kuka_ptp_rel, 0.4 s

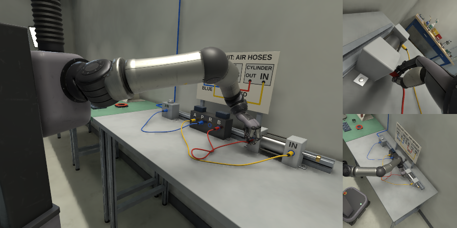R joints 126 65 30 77 79 88 -49, 437 -531 54, 8 -4 -100, -54 -84 -1, 6, tips 12 31 104, 19 50 105, 6 49 105, -9 36 47. Torso joints 754. Base. Camera -286 -524 319, 88 40 -26, 43 -90 5

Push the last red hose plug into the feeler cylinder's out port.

PTP_REL {A1 -3.74, A2 -3.23, A3 1.29, A4 -5.40, A5 2.56, A6 -1.63, A7 -2.05}
GRIP(0.0)
SET_middle({middle_x -0.1, middle_y -1.1, middle_z -1.0})
SET_ring({ring_x 0.0, ring_y 0.0, ring_z -1.1})
SET_base({forward -0.3, left 0.1, turn_left -0.04})
